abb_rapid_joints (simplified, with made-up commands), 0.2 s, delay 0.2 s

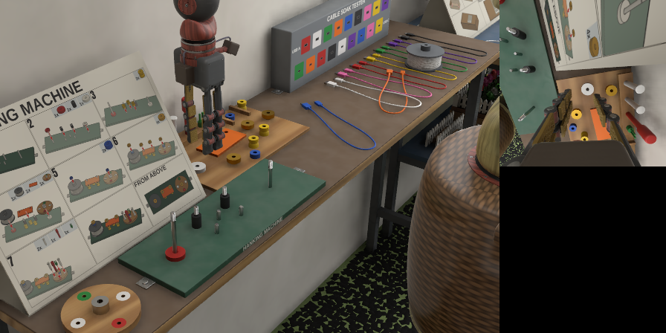R joints -13 25 24 90 0 41 -67, 611 137 86, 0 0 -100, 98 -17 0, 45. Torso joints 254. Base. Camera -178 1136 761, 48 -71 -51, -83 -56 0
MoveAbsJ [-13.2,24.9,24.4,90.1,0.3,40.6,-67.0], v10, fine, tool0;
g_MoveTo 45.3;
Set_torso [254.4];
Set_base [0.0,0.0,0.0];

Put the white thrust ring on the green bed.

MoveAbsJ [-12.7,27.3,24.9,88.4,-0.3,38.9,-66.9], v50, fine, tool0;
Set_base [0.1,-0.1,0.0];
